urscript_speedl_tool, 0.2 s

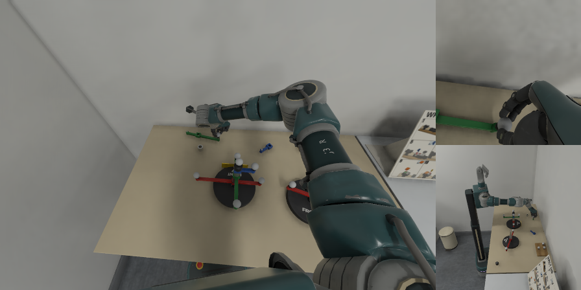R -1 572 521, -1 100 0, 58 1 81, 16, tips 15 30 124, 24 59 125, 6 62 125, -10 43 56, -22 41 51. Base. Head -8 52. Camera 630, 0 79 61, 100 0 0

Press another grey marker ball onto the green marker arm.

speedl(in_tool([0.000, 0.000, 0.004, 0.00, 0.00, 0.00]), a=5)
rq_move(253)
set_thumb([0.000, 0.000, 0.000])
set_index([0.000, 0.000, 0.000])
set_middle([0.000, 0.000, 0.000])
set_ring([0.000, 0.000, 0.000])
set_little([0.000, 0.000, 0.000])
set_base([0.000, 0.000, 0.00])
set_head([0.00, 0.00])
